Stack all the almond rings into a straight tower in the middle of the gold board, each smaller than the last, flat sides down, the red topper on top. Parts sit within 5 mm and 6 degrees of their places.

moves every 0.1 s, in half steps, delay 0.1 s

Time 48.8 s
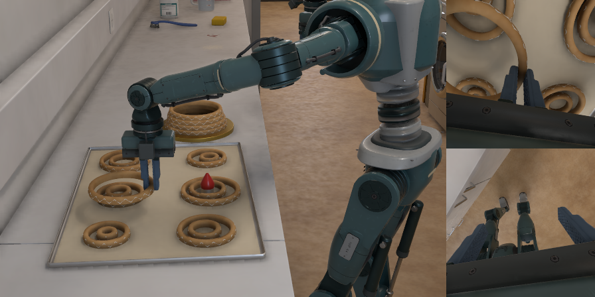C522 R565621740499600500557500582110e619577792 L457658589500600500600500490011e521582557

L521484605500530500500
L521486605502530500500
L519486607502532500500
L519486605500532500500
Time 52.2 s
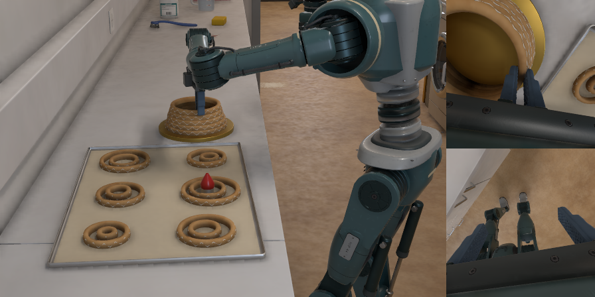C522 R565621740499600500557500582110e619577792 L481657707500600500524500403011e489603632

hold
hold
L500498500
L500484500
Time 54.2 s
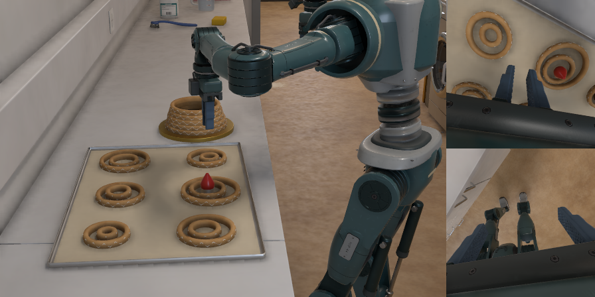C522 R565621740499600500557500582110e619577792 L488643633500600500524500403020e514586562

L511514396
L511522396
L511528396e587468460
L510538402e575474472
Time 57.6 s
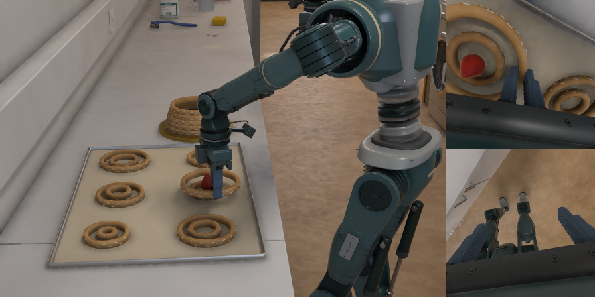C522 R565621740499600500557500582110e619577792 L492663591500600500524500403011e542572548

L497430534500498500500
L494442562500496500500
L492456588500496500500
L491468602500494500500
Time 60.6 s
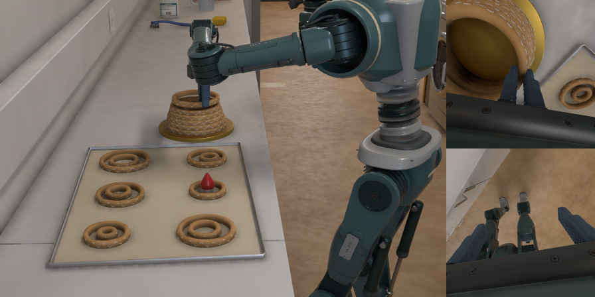C522 R565621740499600500557500582110e619577792 L483652709500600500542500409011e489601634

L500510500
hold
hold
hold
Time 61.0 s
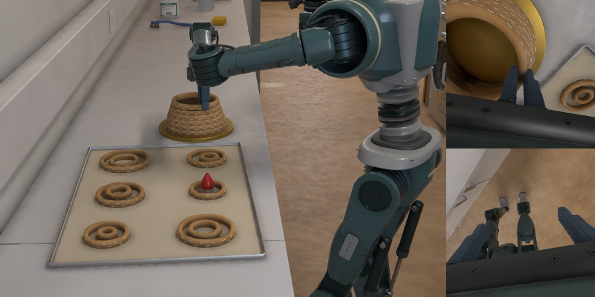C522 R565621740499600500557500582110e619577792 L483653709500600500542500409011e489602634

L500500500500498500509
hold
hold
hold
L500492500
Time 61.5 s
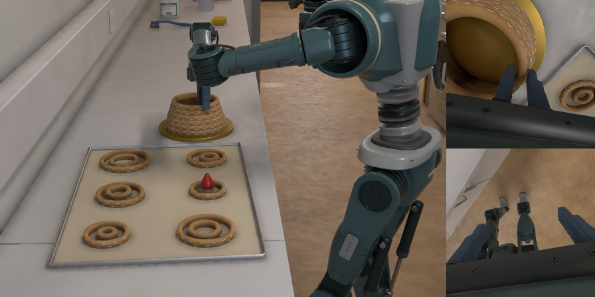C522 R565621740499600500557500582110e619577792 L483653709500600500543500410020e489602634

L500478500
L492466490500494500500
L479462469500482500500
L465472447500472500500
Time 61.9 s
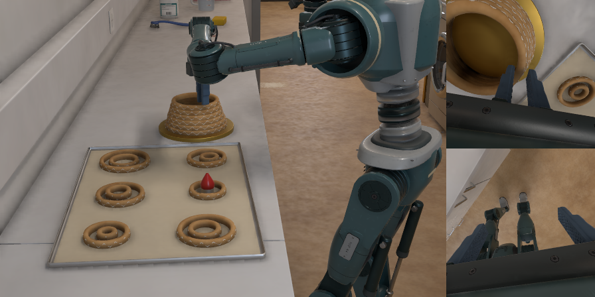C522 R566621740499600500557500582110e619577792 L481647706500600500548500412020e488599632

L454490431500468500500
L448504423500464500500
L446512421500464500500
L450518423500464500500
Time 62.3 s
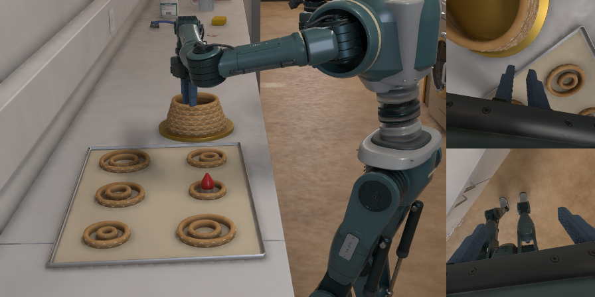C522 R565621740499600500557500582110e619577792 L471647691500600500568500427020e488599618

L450524423500464500500
L448526423500464500500
L450530425500466500500
L450532427500466500500
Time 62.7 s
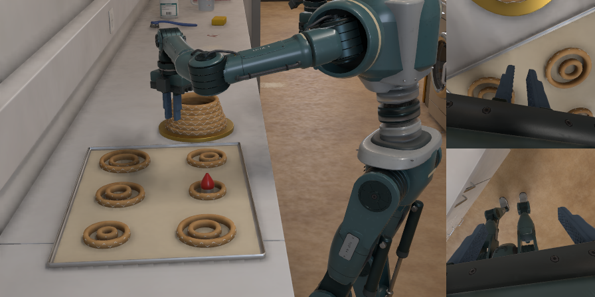C522 R565621740499600500557500582110e619577792 L460652674500600500585500448020e490600605

L452536429498466500500
L452540429500464500500
L454548431500464500500
L463550443500468500500
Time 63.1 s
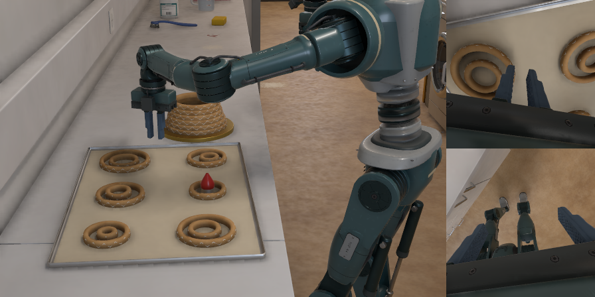C522 R565621740499600500557500582110e619577792 L449661659501600500596500472020e492602597

L475548463500474502500
L486536482500484502500
L496516492
L500504498500498500500
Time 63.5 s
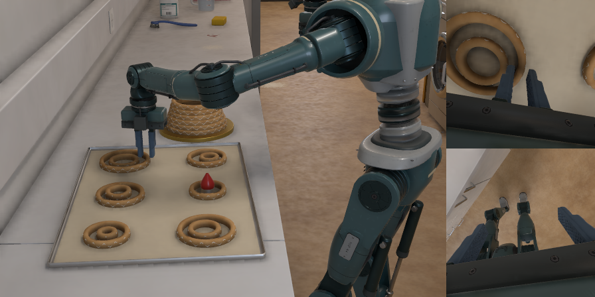C522 R565621740499600500557500582110e619577792 L446669653500600500599500485020e493604596

hold
hold
L500502502
L500504500
L500508500
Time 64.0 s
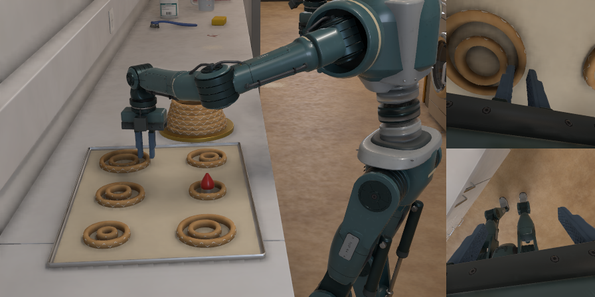C522 R565621740499600500557500582110e619577792 L446669653500600500599500485020e493604596

L500510500
L500512500
L500512500
L500512500
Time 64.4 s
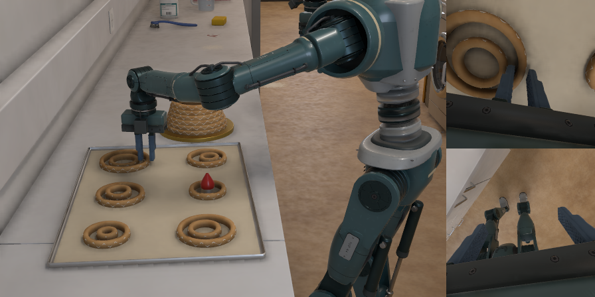C522 R565621740499600500557500582110e619577792 L446671653500600500599500485020e493605596

L500512500
L500510500
hold
L500500500
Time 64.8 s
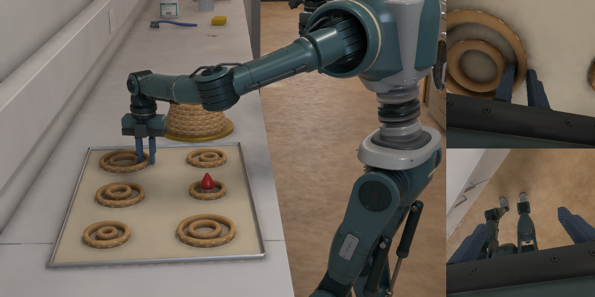C522 R565621740499600500557500582110e619577792 L446673653500600500599500485020e493605597

hold
hold
L500500500500500500489
hold
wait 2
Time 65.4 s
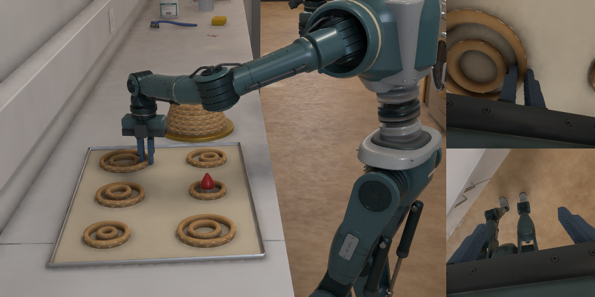C522 R565621740499600500557500582110e619577792 L446673653500600500599500485011e493605597

L500490500
L500474500500500500497
L504454506500506500500
L512438516500514500500
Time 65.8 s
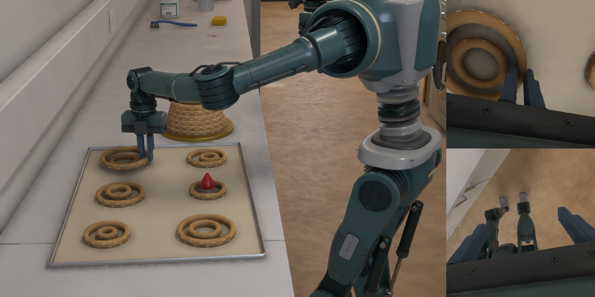C522 R565621740499600500557500582110e619577792 L446668654500600500599500483011e493604596

L523430535500522500500
L537434553500526500500
L546442569500528500500
L550450577500528500500
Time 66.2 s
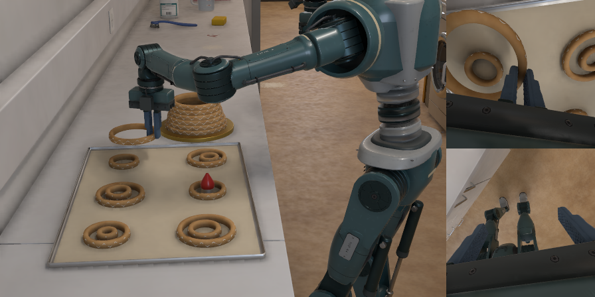C522 R565621740499600500557500582110e619577792 L453654664500600500594500466011e491600599

L552458579498528500500
L556466581500530500500
L556470583500530500500
L556476581500528500500
